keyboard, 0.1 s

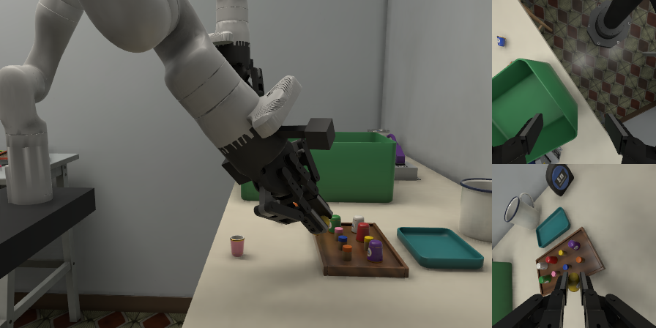R 85 161 529, 62 76 20, -39 52 -76, 17. L -27 66 957, 1 100 -8, -80 5 60, 85. Camera 232, 0 19 98, 100 0 0

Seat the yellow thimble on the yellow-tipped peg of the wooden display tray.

R> d9 f1 w3 k4 q1 l4 x6
